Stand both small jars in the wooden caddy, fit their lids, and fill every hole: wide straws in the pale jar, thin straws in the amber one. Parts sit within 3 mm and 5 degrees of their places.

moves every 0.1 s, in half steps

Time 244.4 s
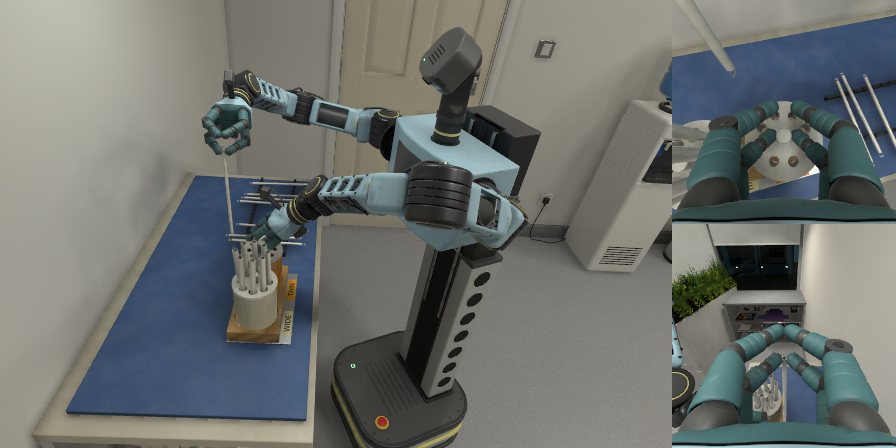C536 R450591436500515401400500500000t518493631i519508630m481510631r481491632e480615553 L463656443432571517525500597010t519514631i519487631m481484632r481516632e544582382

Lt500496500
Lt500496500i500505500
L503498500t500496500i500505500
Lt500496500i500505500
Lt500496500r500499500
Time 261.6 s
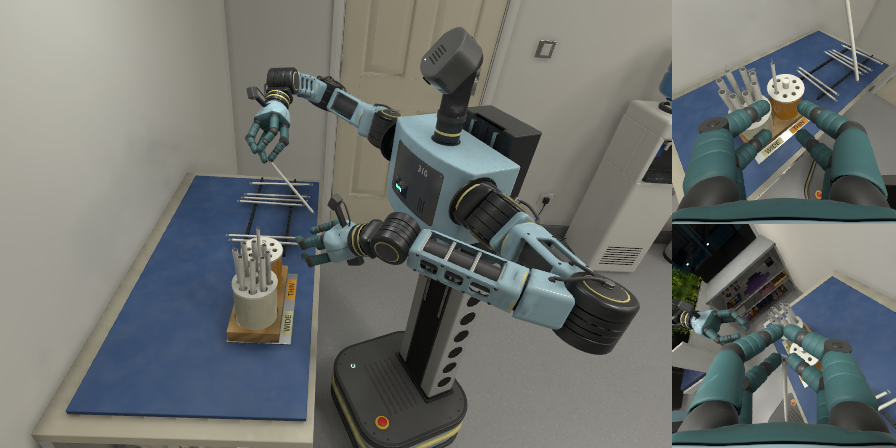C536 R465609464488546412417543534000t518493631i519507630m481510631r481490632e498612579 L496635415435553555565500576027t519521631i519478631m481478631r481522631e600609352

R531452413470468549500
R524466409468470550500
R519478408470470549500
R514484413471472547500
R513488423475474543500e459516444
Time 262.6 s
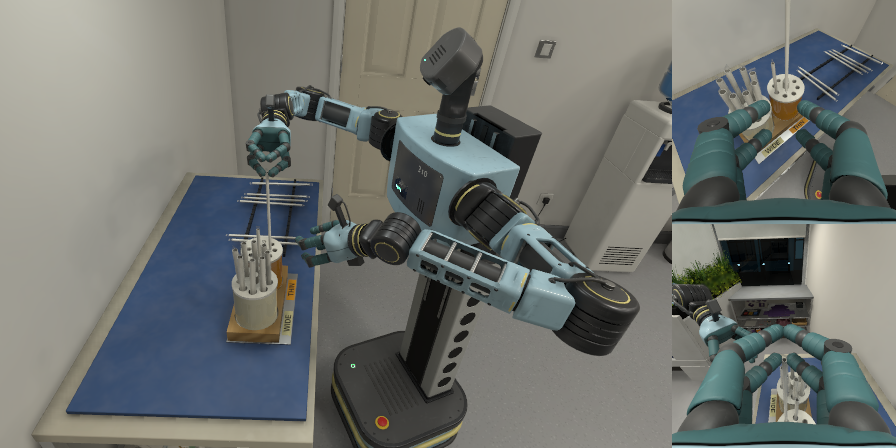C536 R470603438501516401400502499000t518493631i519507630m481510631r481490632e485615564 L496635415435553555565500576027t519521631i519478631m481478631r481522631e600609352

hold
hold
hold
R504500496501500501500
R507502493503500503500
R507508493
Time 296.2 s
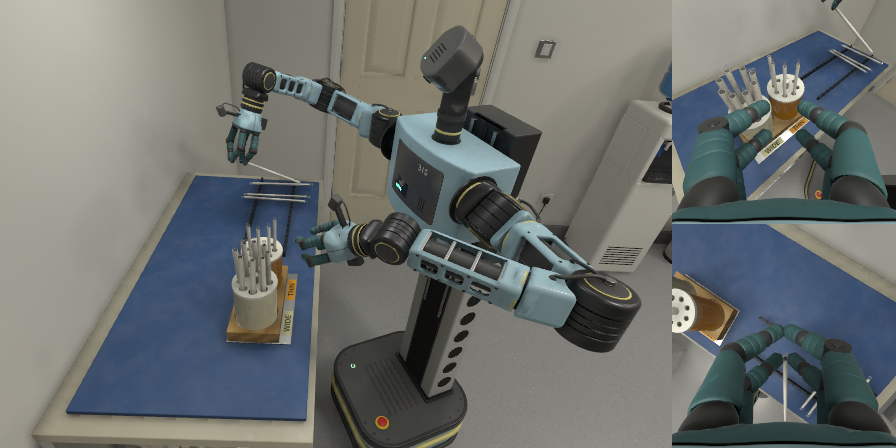C536 R441634505473590465442514580000t518493631i519507630m481511631r481492632e499614580 L496635415435553555565500576027t519521631i519478631m481478631r481522631e601608352

R534398407461462532500
R532408403460462533500
R531420402460462531500e496496496
R531432402460460531500e494496494
R529442403458460529500
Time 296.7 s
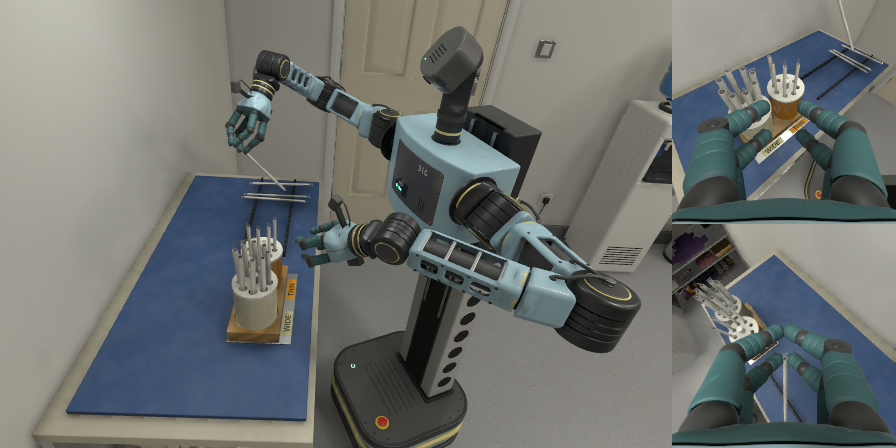C536 R447614484468569435419516556000t518493631i519507630m481511631r481492632e497612579 L496635415435553555565500576027t519521631i519478631m481478631r481522631e601608352

R529452403455460526500
R528462402455458524500
R525470399455458524500
R525474396457458525500
R525476396457460525500
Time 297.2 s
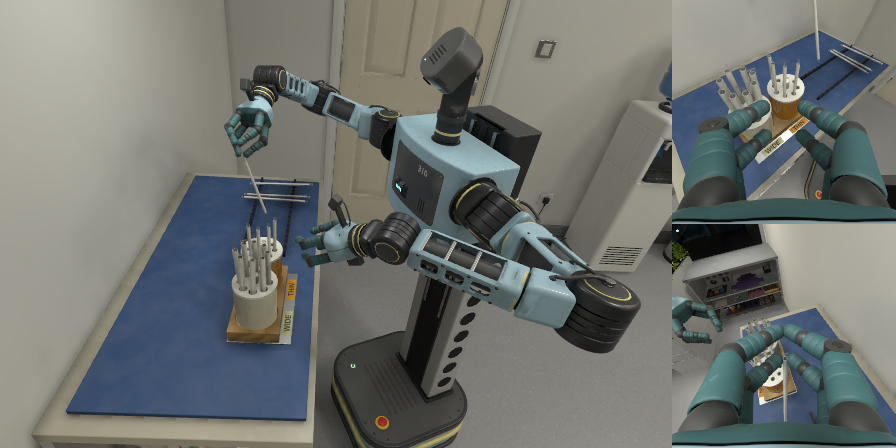C536 R453605461482540410404511524000t518493631i519507630m481511631r481492632e492615574 L496635415435553555565500576027t519521631i519478631m481478631r481522631e600609352

R525478402459462522500
R521482415464468518500
R516494437473476513500
R511504460480486509500
R507508481
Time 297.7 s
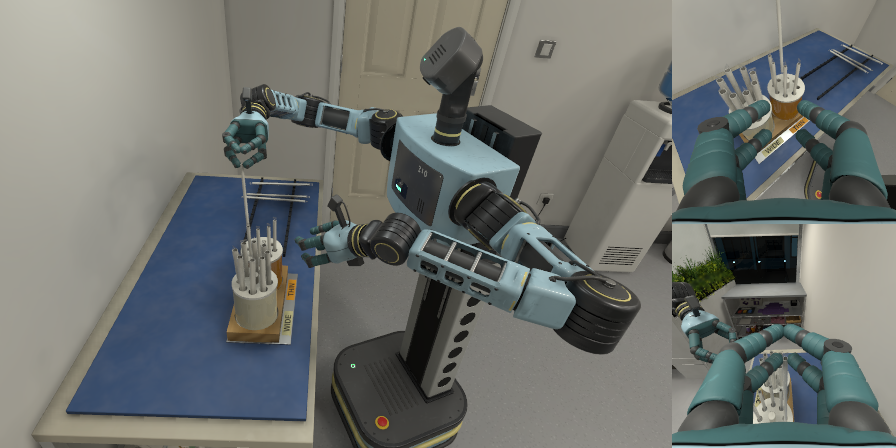C536 R457602444499517401400501501000t518493631i519507630m481511631r481492632e485622564 L496635415435553555565500576027t519521631i519478631m481478631r481522631e601609352

hold
hold
hold
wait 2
R503500503500498500500
hold
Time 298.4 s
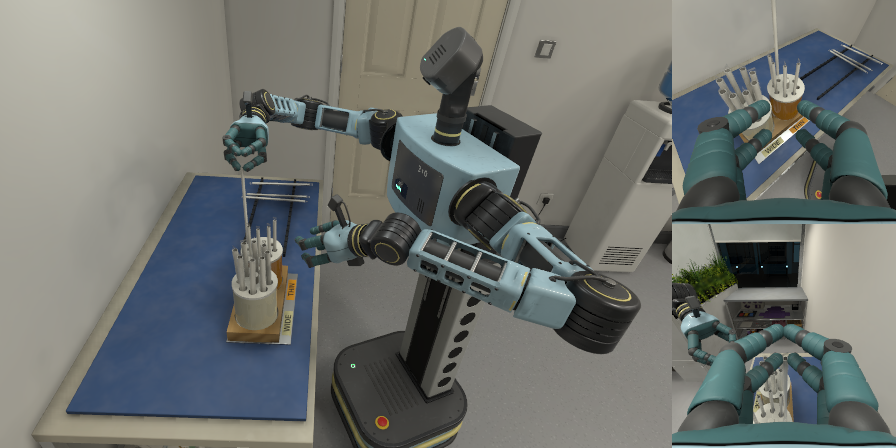C536 R457603443500515401400500500000t518493631i519507630m481511631r481492632e485623563 L496635415435553555565500576027t519521631i519478631m481478631r481522631e601609352

hold
hold
R499500501
R497502500501500499500
R497508500
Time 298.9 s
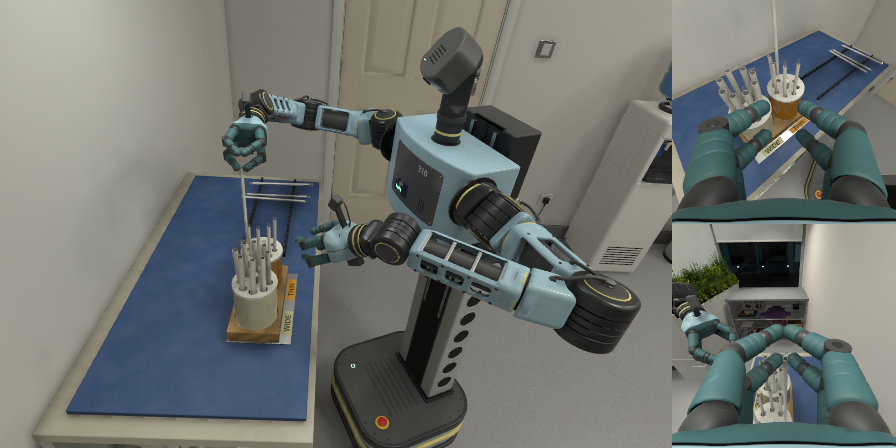C536 R456604443501515401400500499000t518493631i519507630m481511631r481492632e485623563 L496635415435553555565500576027t519521631i519478631m481478631r481522631e601609352

R500512500
R501518501e503500506
R503524503
R503540503
R503556503
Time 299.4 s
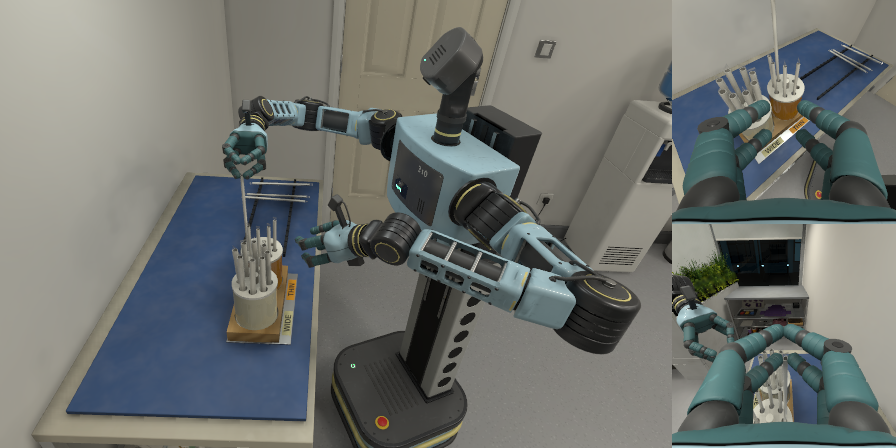C536 R456609444501515401400501499000t518493631i519507630m481511631r481492632e485624564 L496635415435553555565500576027t519521631i519478631m481478631r481522631e601609352

R503578500
R503592500
R504600501
R504596501
R503580503
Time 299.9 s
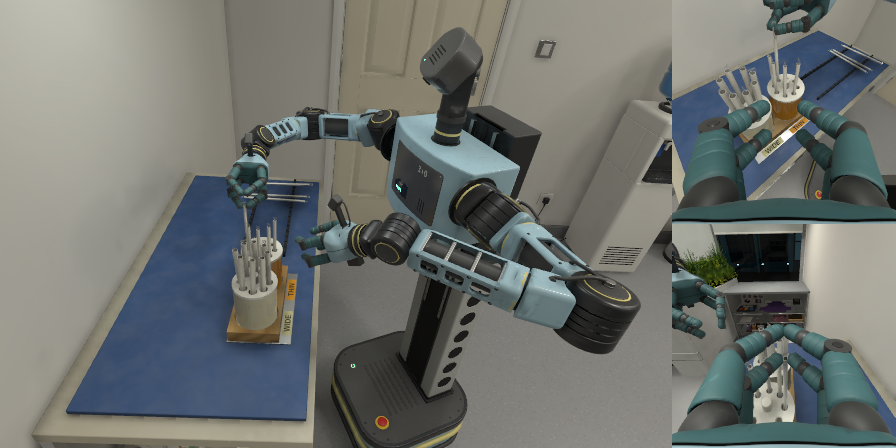C536 R457629443501515401400501499000t518493631i519507630m481511631r481492632e488633566 L496635415435553555565500576027t519521631i519478631m481478631r481522631e601609352

R501562501
R501536501
hold
hold
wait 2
Rt500499500i500499500m500496499r500502499
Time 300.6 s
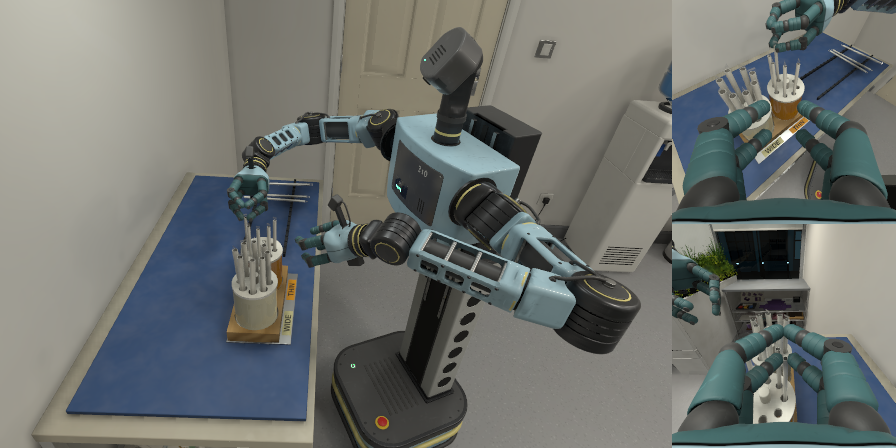C536 R457635444501515401400501499000t518493631i519507630m481511631r481492632e489636566 L496635415435553555565500576027t519521631i519478631m481478631r481522631e601609352

Rt500496500i500504500m500500499r500498499
Rt500494500i500506500m500502499r500495499
Rt500495500i500506500m500503499
Rm500502500r500496500
R501500504500502500500r500498500
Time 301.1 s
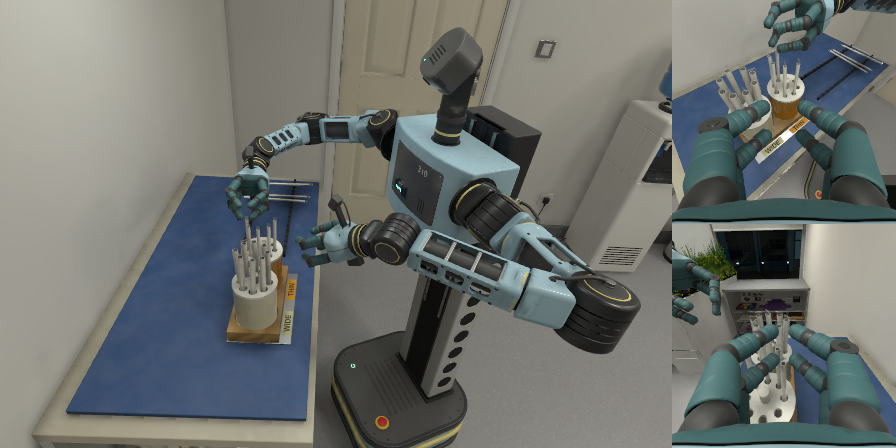C536 R457635444501515401400501499010t519487631i519513631m481513631r481487631e489636566 L496635415435553555565500576027t519521631i519478631m481478631r481522631e601609352

R502498521501502499500t500499500
R498498542506506494500
R491510564514512486500
R485528577525522477500
R479542588533528468500
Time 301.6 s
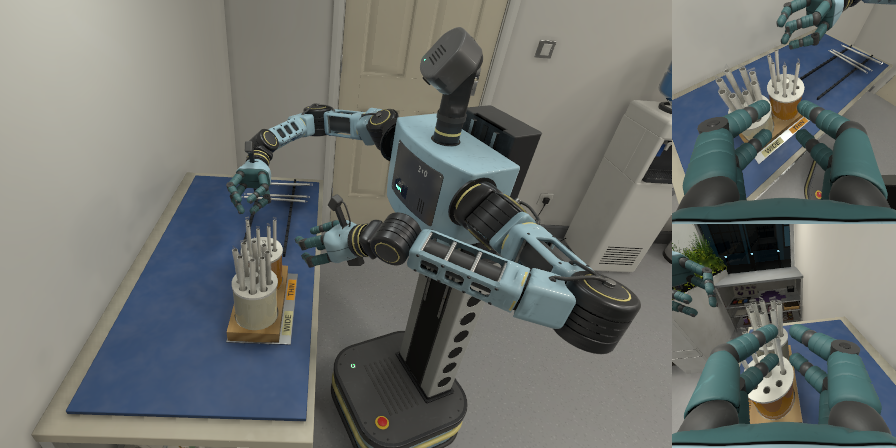C536 R455638455494525403401510509011t519486631i519513631m481514631r481486631e494632573 L496635415435553555565500576027t519521631i519478631m481478631r481522631e601609352

R475548592537532464500
R474552597539534462500
R472552595540534464500
R472552595540534464500
R472550595540534464500
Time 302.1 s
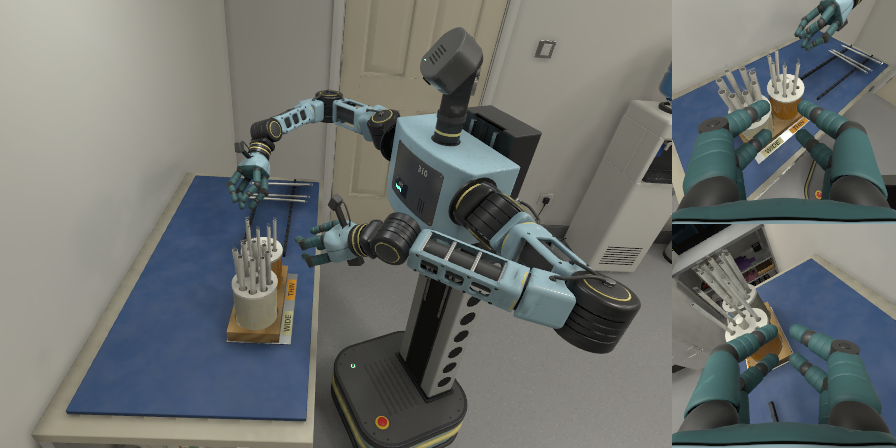C536 R449650475482554418413530538011t519486631i519513631m481514631r481486631e502623583 L496635415435553555565500576027t519521631i519478631m481478631r481522631e601609352

R471550597540536464500
R474552597540536464500
R472552598542536465500
R472552598542536465500
R472552598540538467500
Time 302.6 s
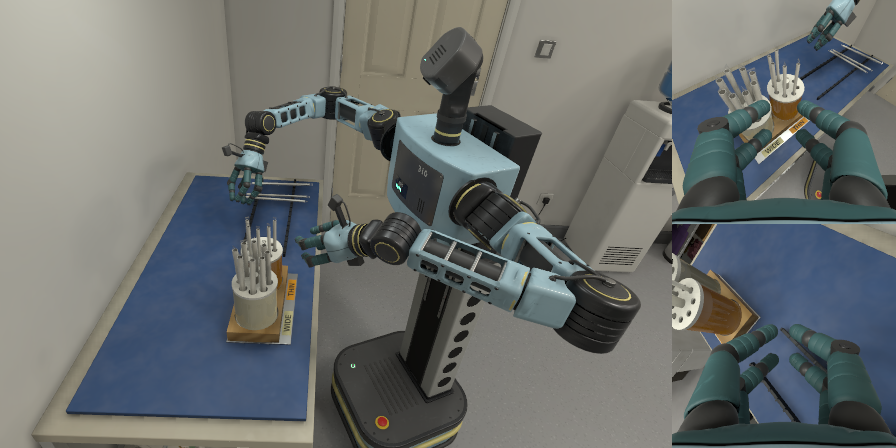C536 R442662497481580442436535569011t519486631i519513631m481514631r481486631e505621585 L496635415435553555565500576027t519521631i519478631m481478631r481522631e601609352

R471552597540538467500
R471552597540538467500
R471552597542536465500e471502481
R469552598542536465500e470508474
R469550598543536467500e467510471
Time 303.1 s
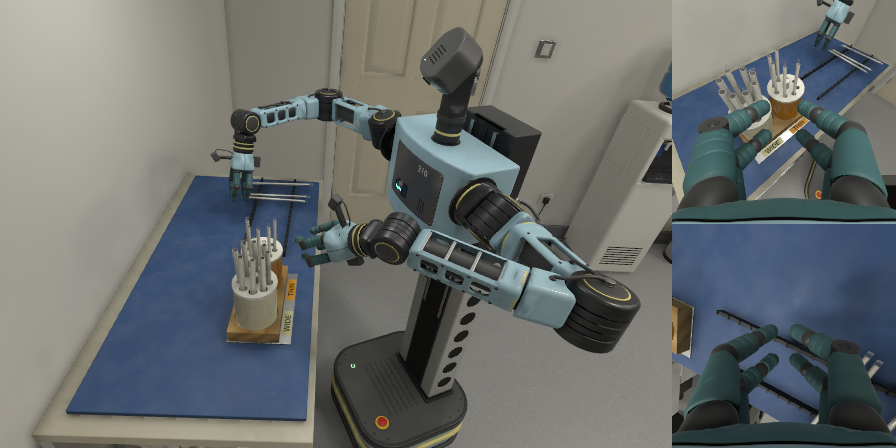C536 R436674520492596472467524591011t519486631i519513631m481514631r481486631e501621582 L496635415435553555565500576027t519521631i519478631m481478631r481522631e601609352

R469550598545536468500e458512463
R469548595545534471500e455514457
R469544590543532472500
R473538580539528477500
R479530563531522482500
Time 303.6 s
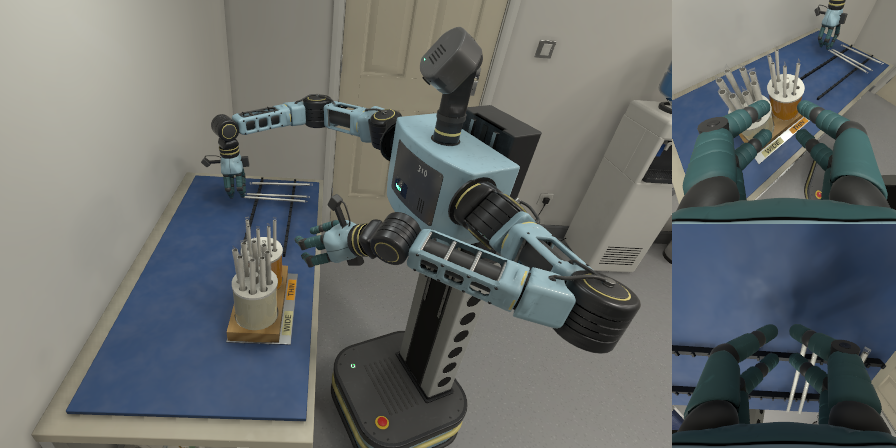C536 R430684540510599501494499600011t519486631i519513631m481514631r481486631e493624574 L496635415435553555565500576027t519521631i519478631m481478631r481522631e601609352

R485522544524514487500
R492512523
hold
R501500501
R503498500500500500500
hold
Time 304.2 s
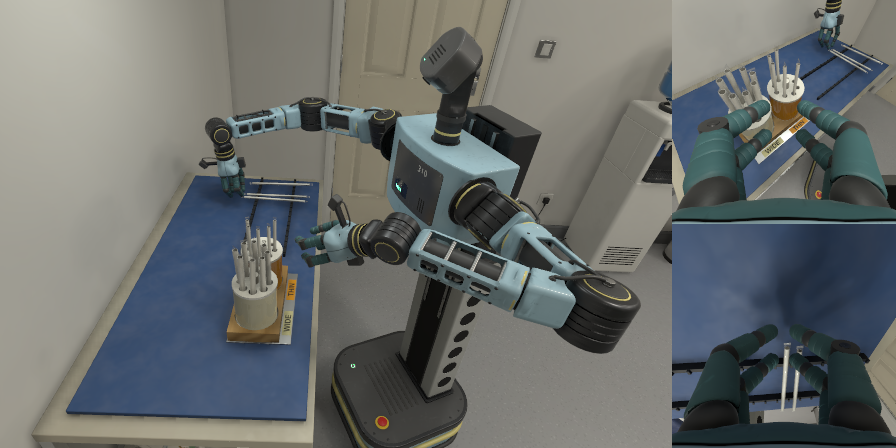C536 R428686545515598509498492600011t519486631i519513631m481514631r481486631e490626570 L496635415435553555565500576027t519521631i519478631m481478631r481522631e601609352

hold
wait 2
R504510504500504500500
R507520510500506500500
R506522511
R506516508
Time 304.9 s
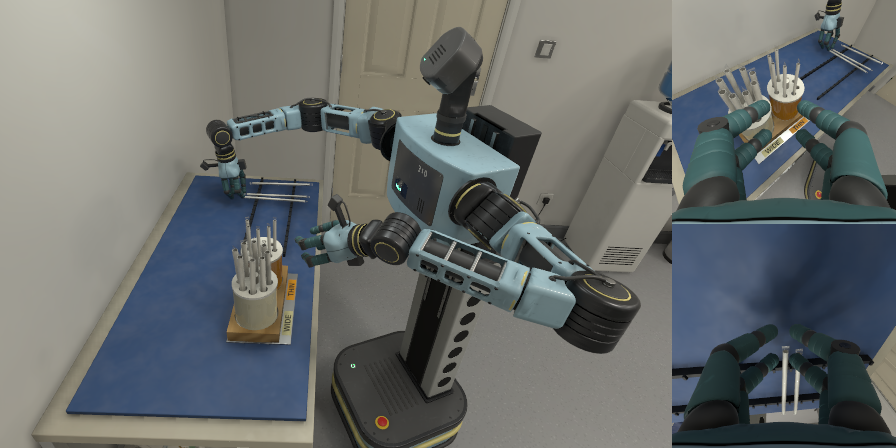C536 R429689546516598508501492600011t519486631i519513631m481514631r481486631e490626571 L496635415435553555565500576027t519521631i519478631m481478631r481522631e601609352

R504512504
R504510501
R504510501
R503510500
R503506500
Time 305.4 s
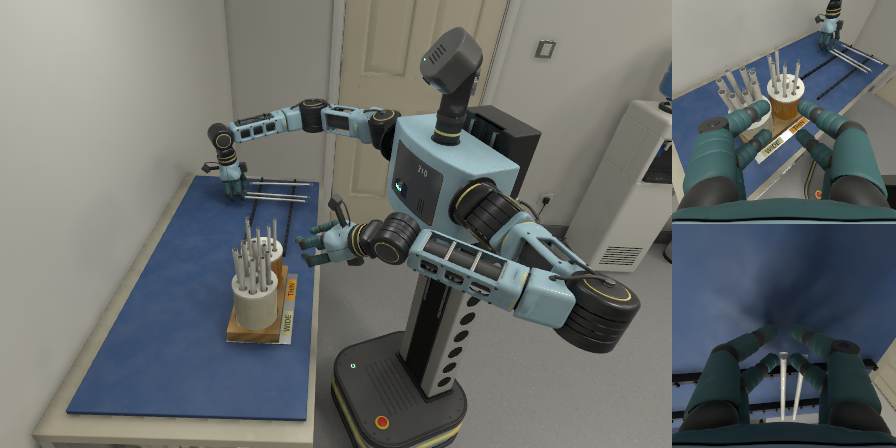C536 R429692547516598508501492600011t519486631i519513631m481514631r481486631e491627571 L496635415435553555565500576027t519521631i519478631m481478631r481522631e601609352

hold
hold
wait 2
Rt500505500i500496500m500495500r500504500
hold
Rt500505500i500496500m500495500r500504500
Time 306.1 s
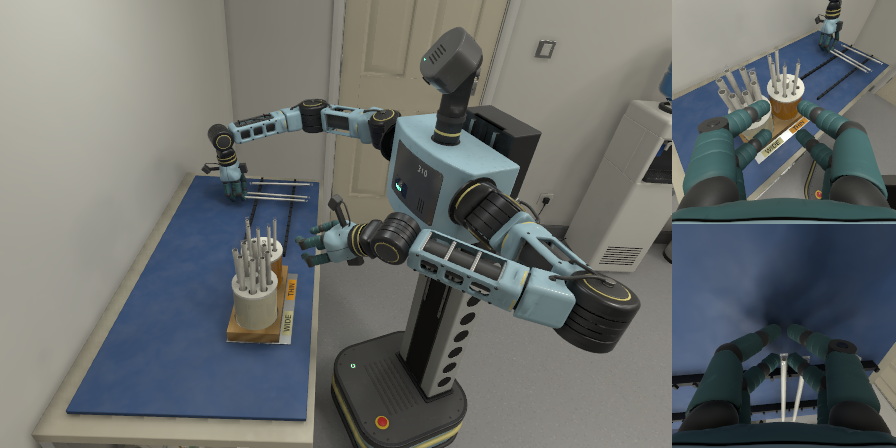C536 R429692547516598508501492600004t518490631i519511631m481511631r481488631e491627571 L496635415435553555565500576027t519521631i519478631m481478631r481522631e601609352

Rt500505500i500496500m500500499r500499500
Rt500505500i500496500m500500499r500499500
Ri500496500
Rt500501500i500499500m500498500r500502500
Rt500501499i500497499m500496499r500504499
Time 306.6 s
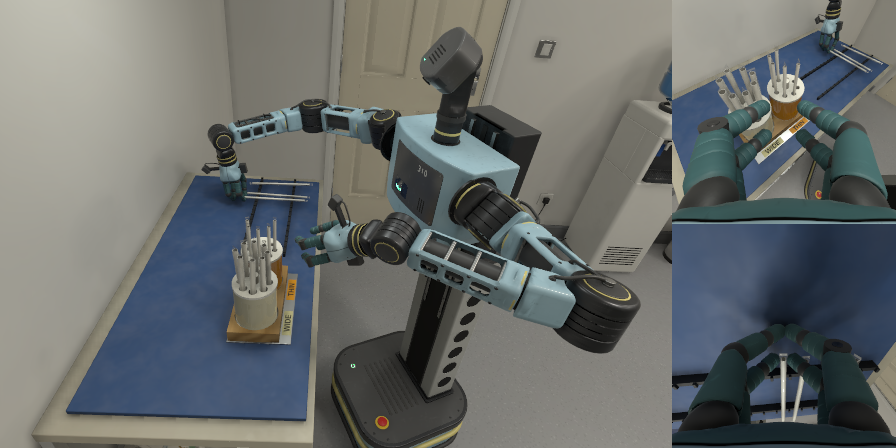C536 R429692547516598508501492600000t518494631i519508631m481511631r481488631e491627571 L496635415435553555565500576027t519521631i519478631m481478631r481522631e601609352

Rt500502498r500505498
Rt500503499m500496499
Rr500504499
Ri500497498
hold
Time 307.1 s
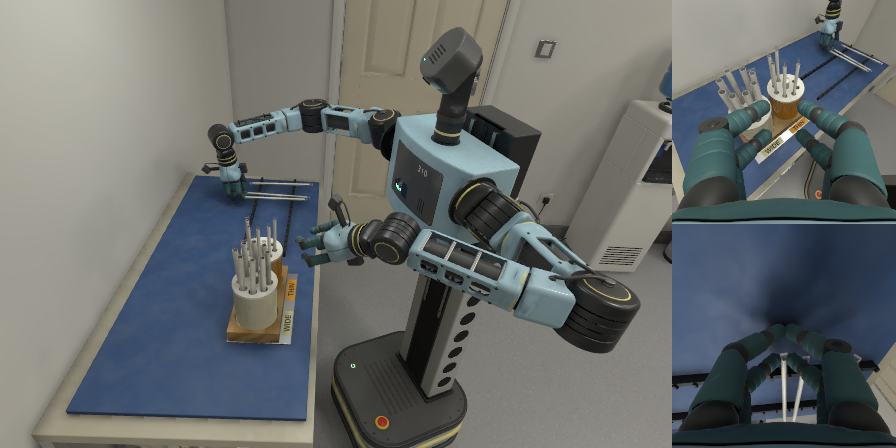C536 R429692547516598508501492600000t518495631i519508631m481510631r481489631e491627571 L496635415435553555565500576027t519521631i519478631m481478631r481522631e601609352

hold
R503474497
R504448493499500501500
R514418480487488510500i500496499
R525404466476476519500
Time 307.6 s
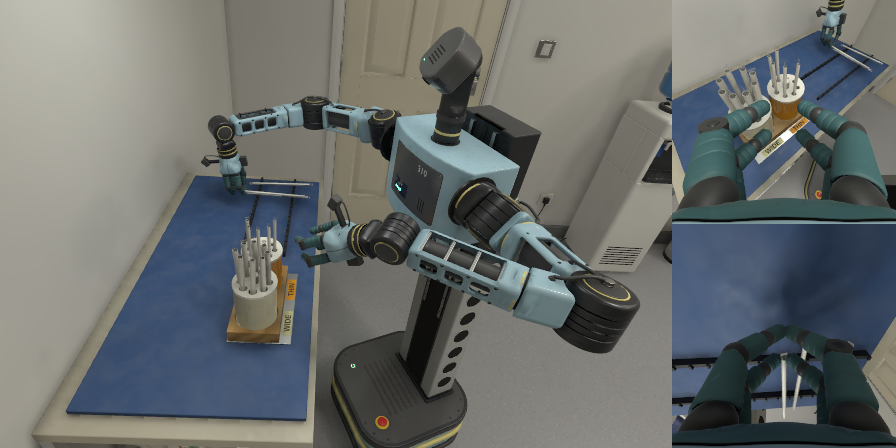C536 R430683544512599505498495600000t518495631i519508631m481510631r481489631e492625573 L495635415435553555565500576027t519521631i519478631m481478631r481522631e601609352

R536392454467466526500
R544386445461460529500
R546386441460458531500
R545386438458458529500
R544390434458458529500
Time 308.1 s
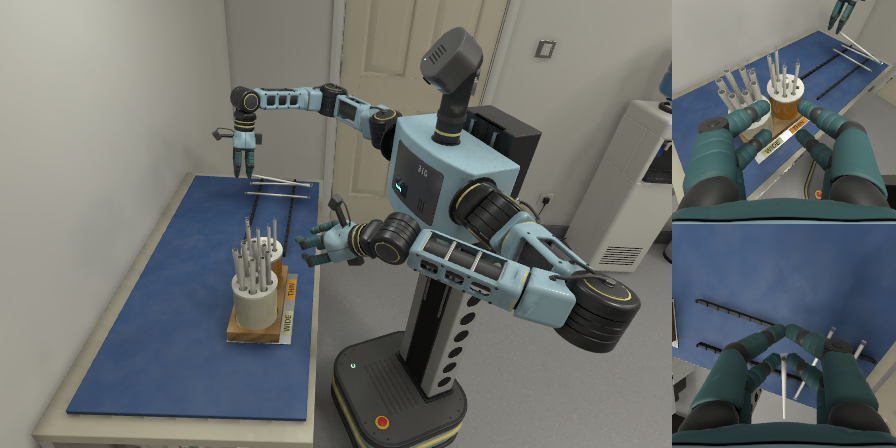C536 R438659532492597478467518593000t518495631i519508631m481510631r481489631e504619584 L496635415435553555565500576027t519521631i519478631m481478631r481522631e601609352

R544392428458458529500
R547392420458458532500
R548390410458458532500
R547390399458458535500
R547392387458460535500
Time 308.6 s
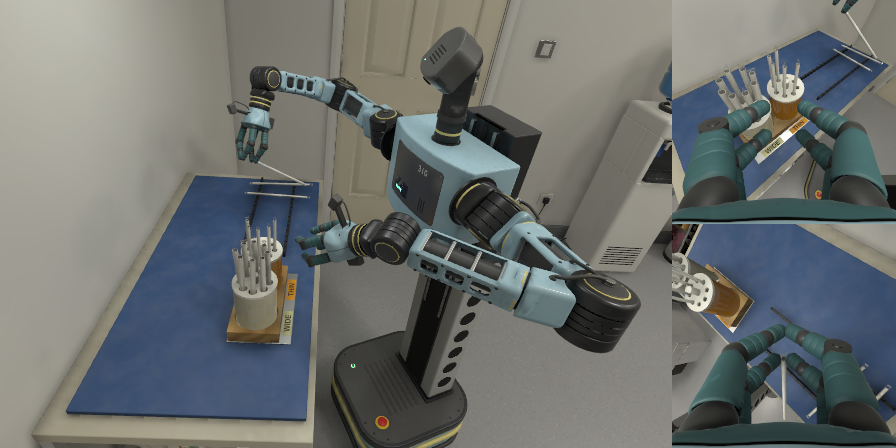C536 R447636512481583448435529570000t518495631i519508631m481510631r481489631e511615589 L496635415435553555565500576027t519521631i519478631m481478631r481522631e600609352

R549398380458460535500
R548406377458460535500
R550414376457460536500
R548422375455460535500
R550430376454462536500e471504478
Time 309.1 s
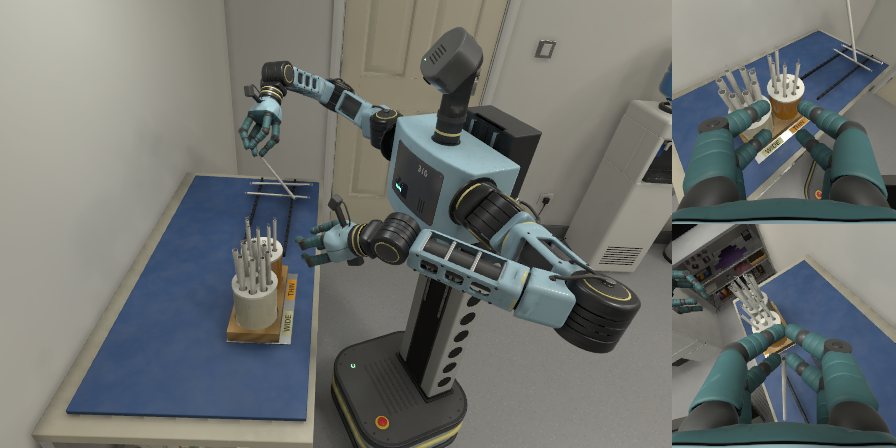C536 R457617485482558421412525539000t518495631i519508631m481510631r481489631e507615586 L496635415435553555565500576027t519521631i519478631m481478631r481522631e600609352

R550436376453464535500e466502472
R551442377453464535500
R551448377453464535500
R547454384457466533500
R543462394460470531500
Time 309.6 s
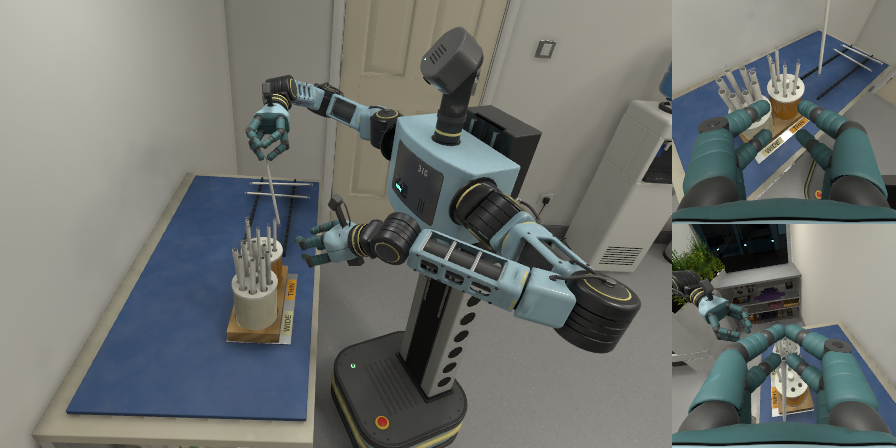C536 R467605458494527404401508509000t518495631i519508631m481510631r481489631e497617579 L496635415435553555565500576027t519521631i519478631m481478631r481522631e600608352

R532476423469478523500
R523494450479486513500
R512502476487494507500
R505502491494498503500
hold
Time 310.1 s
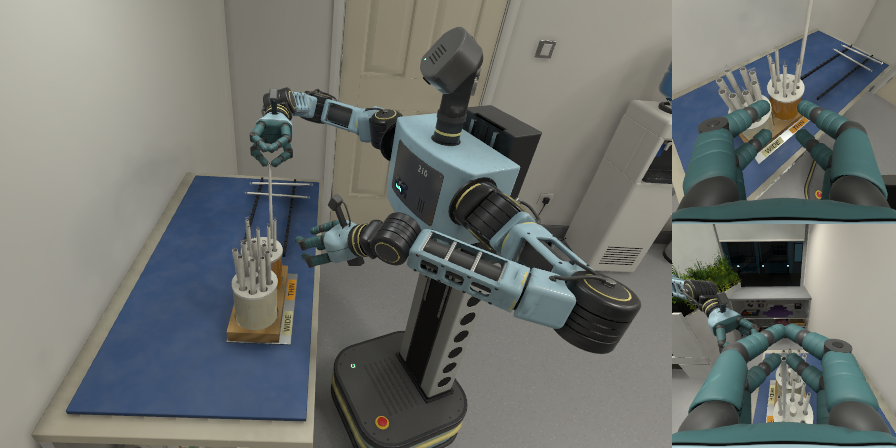C536 R470603450500515401400500500000t518495631i519508631m481510631r481489631e491621573 L496635415435553555565500576027t519521631i519478631m481478631r481522631e601609352

hold
hold
R506502500
R508504500500498503500
R507510501
R504512501
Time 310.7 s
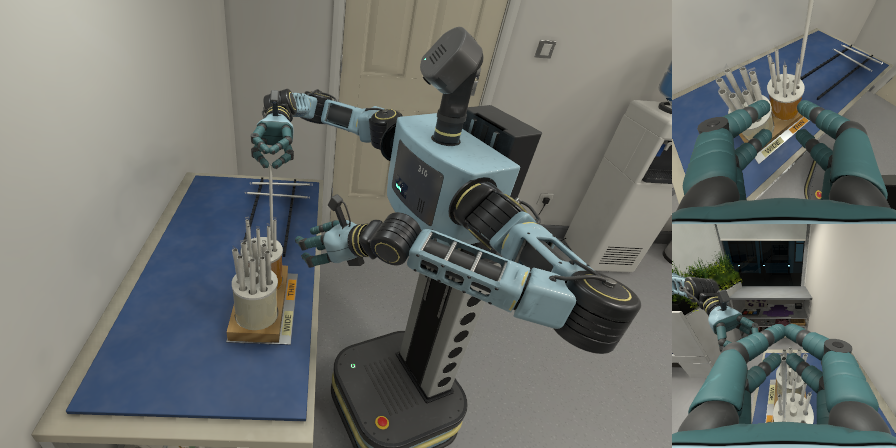C536 R471604449501515401400499499000t518495631i519508631m481510631r481489631e491621573 L496635415435553555565500576027t519521631i519478631m481478631r481522631e601609352

R503518500
R503526500
R501540501t500501499i500497499
R501556501
R500576500e510514510
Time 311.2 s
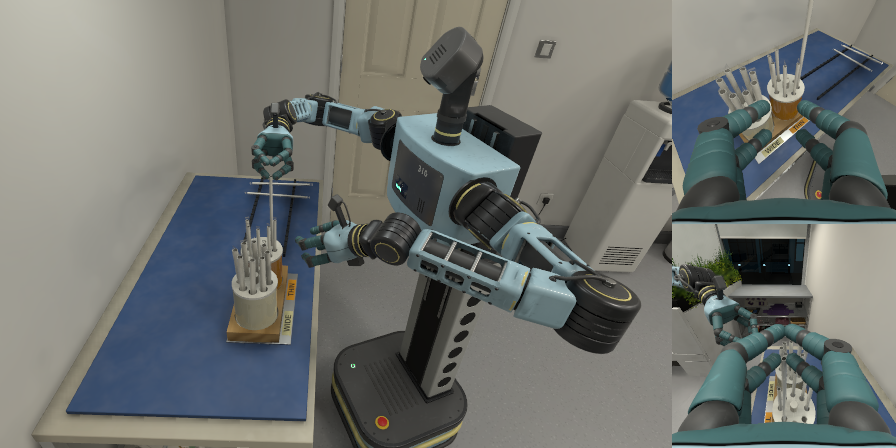C536 R471612449501515401400499499000t518494631i519508631m481510631r481489631e492623574 L496635415435553555565500576027t519521631i519478631m481478631r481522631e601609352

R500592500t500502499e512520511
R500600500e511528508
R501598501
R501582501
R501562501
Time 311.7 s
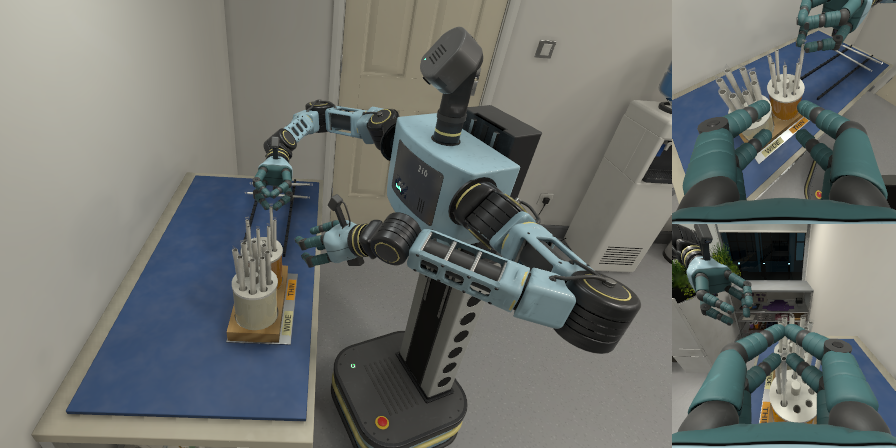C536 R470632449501515401400499499000t518494631i519508631m481510631r481489631e495629575 L496635415435553555565500576027t519521631i519478631m481478631r481522631e601609352

R501536501
hold
hold
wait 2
Rt500499500i500499499m500499499r500502499
Rt500495500i500503500m500502500r500499500
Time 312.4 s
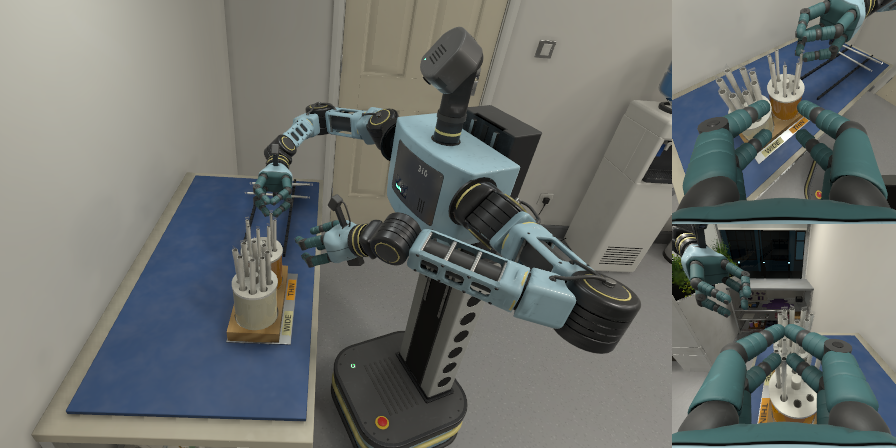C536 R470636449501515401400499499000t518494631i519508631m481510631r481489631e496631575 L496635415435553555565500576027t519521631i519478631m481478631r481522631e601609352

Rt500492500i500506500m500504500r500497500
Rt500493500i500506500m500504500r500496500
Rr500497500
hold
hold
R501498504
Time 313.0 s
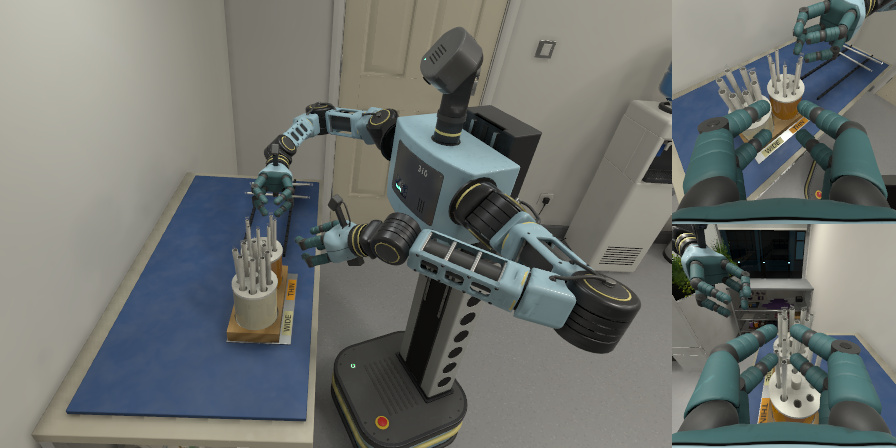C536 R470636449501515401400499499012t519486631i519514631m481514631r481485631e496631575 L496635415435553555565500576027t519521631i519478631m481478631r481522631e601609352

R500496520501502499500
R497498541504506496500
R486512564515514487500
R475530581526522478500
R466544593536528471500
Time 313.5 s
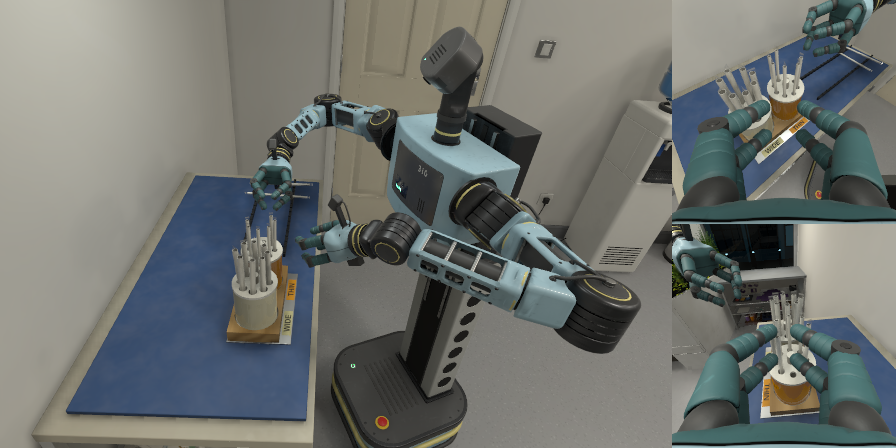C536 R467639460494525403401507508012t519486631i519514631m481515631r481485631e501626582 L496635415435553555565500576027t519521631i519478631m481478631r481522631e601609352

R462552597542532468500
R460554600543534467500
R458554601543534467500
R458554601543536467500
R458554601543536467500
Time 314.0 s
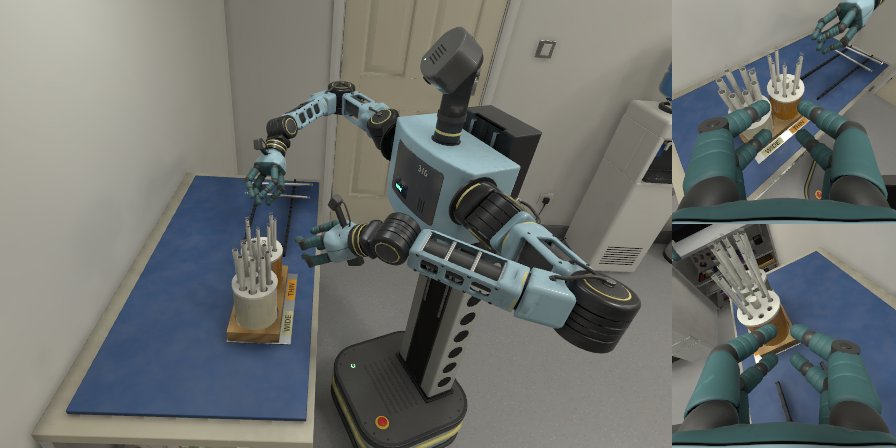C536 R458651482482556419410524537012t519486631i519514631m481515631r481485631e512617589 L496635415435553555565500576027t519521631i519478631m481478631r481522631e600609352

R458554601543536467500
R457552600542536465500
R457552600542536465500
R458550598542538465500
R460552600540538467500
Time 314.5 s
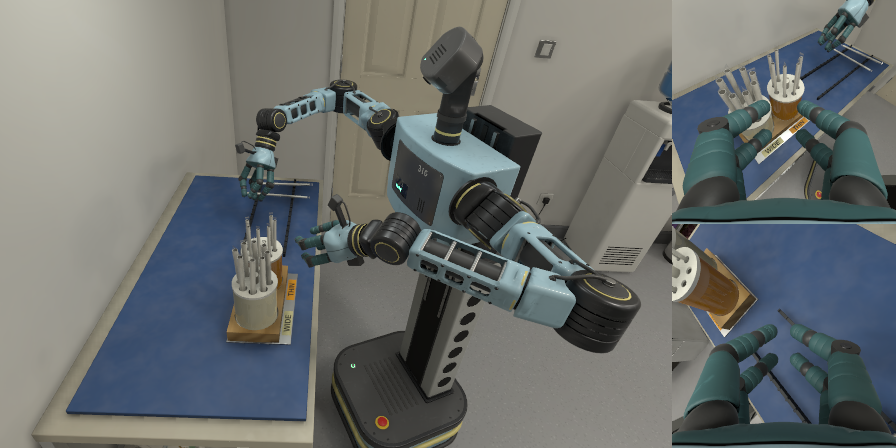C536 R449663505481581445432530567012t519486631i519514631m481515631r481485631e513616590 L496635415435553555565500576027t519521631i519478631m481478631r481522631e600609352

R460550600540538467500
R458552598540538467500
R458552598542538465500
R457552597543538467500
R457550597542538468500
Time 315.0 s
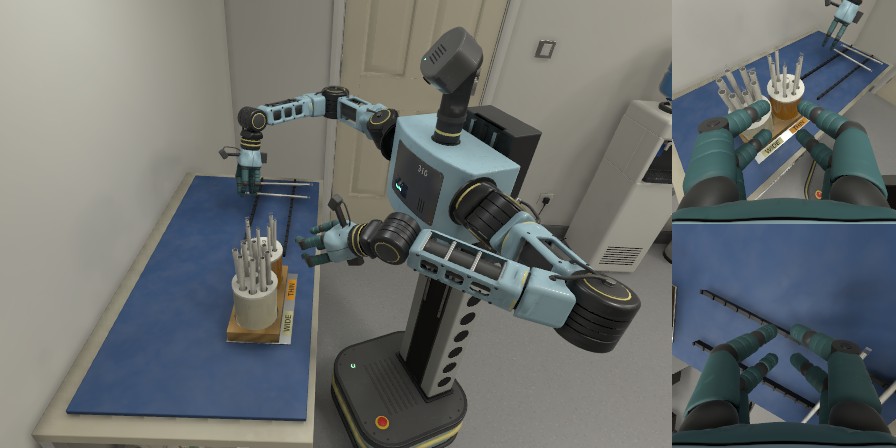C536 R440675527493597475462521590012t519486631i519514631m481515631r481485631e507620586 L496635415435553555565500576027t519521631i519478631m481478631r481522631e600609352

R457548594543538469500
R458546590543540472500
R461542581541536475500e445526450
R465538571538534478500
R473530557531526482500
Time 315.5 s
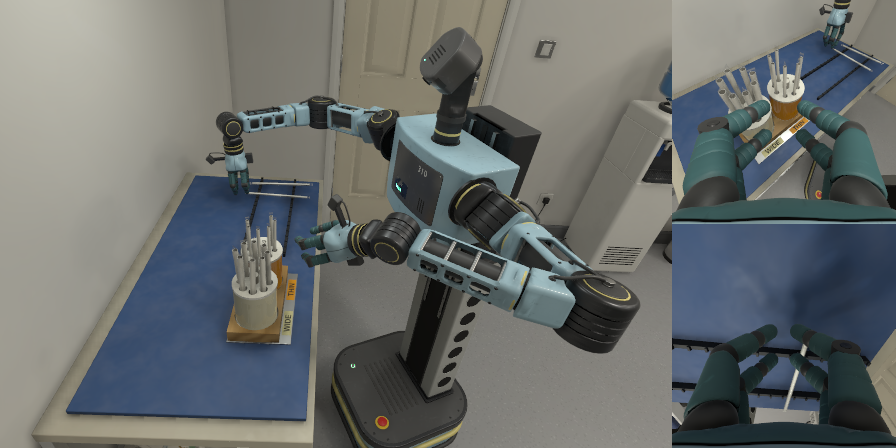C536 R432684546510599502490499600012t519486631i519514631m481515631r481485631e497627578 L496635415435553555565500576027t519521631i519478631m481478631r481522631e601609352

R481520540522518488500
R491510521
R497504509506504497500
hold
hold
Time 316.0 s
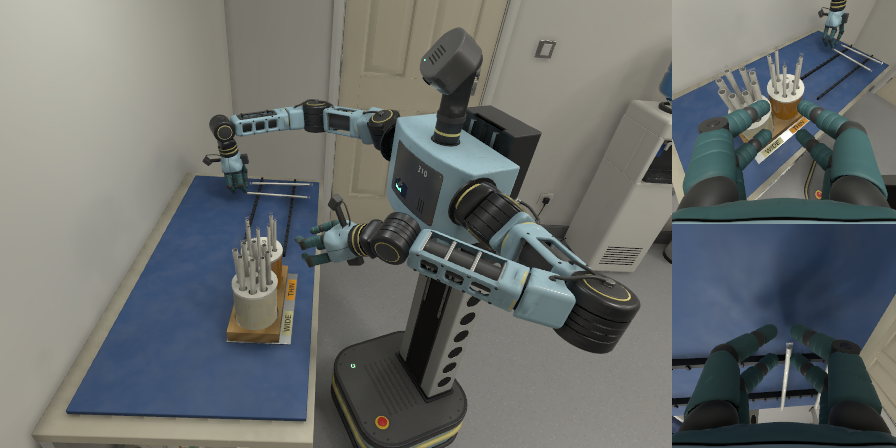C536 R430686551515598509497492600012t519486631i519514631m481515631r481485631e493628573 L496635415435553555565500576027t519521631i519478631m481478631r481522631e601609352

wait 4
R503498497
hold
hold
hold
R504508510500504500500
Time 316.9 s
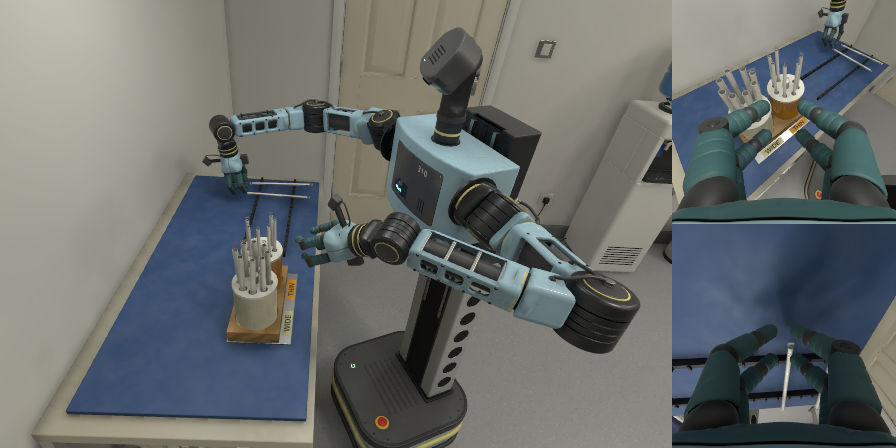C536 R430686550515598509496492600012t519486631i519514631m481515631r481485631e493628573 L496635415435553555565500576027t519521631i519478631m481478631r481522631e601609352

R506518517500510500500
R507520518500510500500
R506516511
R504512507500504503500
R504512504
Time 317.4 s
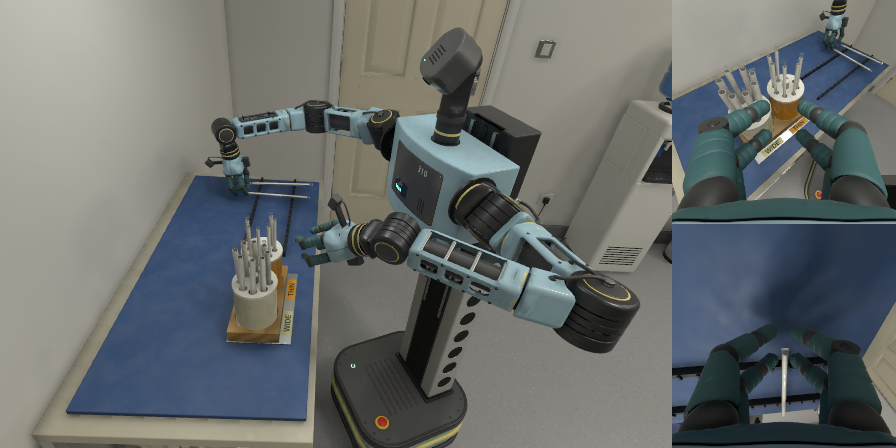C536 R431690553516598508501492600012t519486631i519514631m481515631r481485631e494629574 L496635415435553555565500576027t519521631i519478631m481478631r481522631e601609352

R506510503
R504510501500500500500
hold
hold
hold
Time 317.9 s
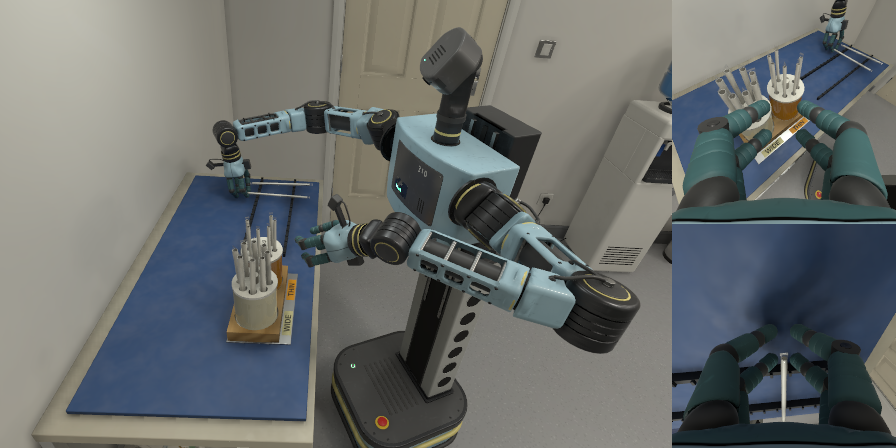C536 R431692553515598508502492600012t519486631i519514631m481515631r481485631e494629575 L496635415435553555565500576027t519521631i519478631m481478631r481522631e601609352

hold
hold
R503500500
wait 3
Rt500505500i500495500m500495500r500505500
hold
Rt500505500m500495500r500505500
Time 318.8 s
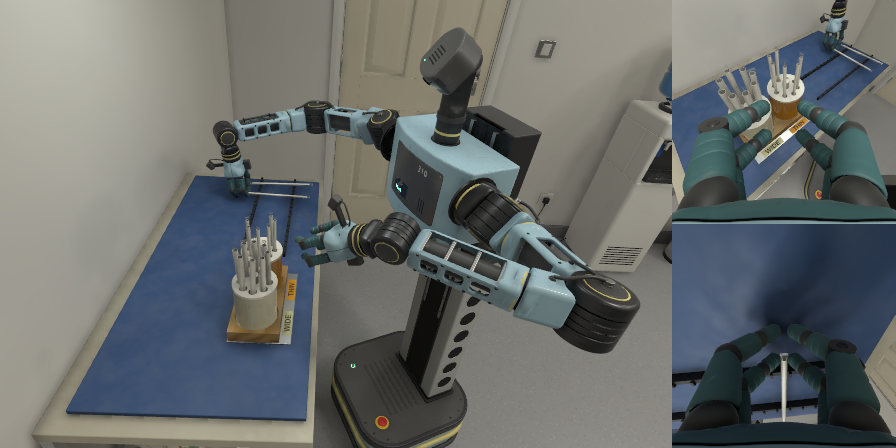C536 R431692553515598508502492600004t518490631i519511631m481512631r481488631e494629575 L496635415435553555565500576027t519521631i519478631m481478631r481522631e601609352

Rt500505500i500495500
Rt500505500i500495500m500500499r500500499
Rt500504500i500495500m500500499r500500499
Rt500501499i500498499m500495498r500505498
hold
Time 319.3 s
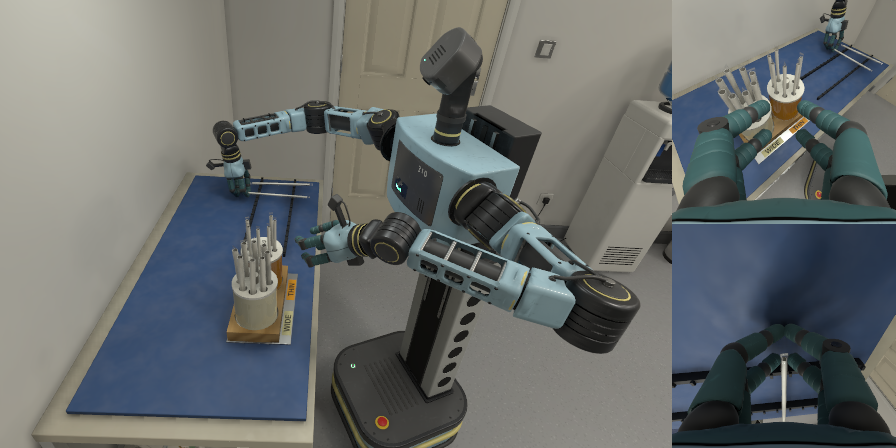C536 R431692553515598508502492600000t518493631i519507631m481511631r481489631e494629575 L496635415435553555565500576027t519521631i519478631m481478631r481522631e601609352

Rt500502499i500497498m500494499r500506499
hold
hold
hold
R500474497
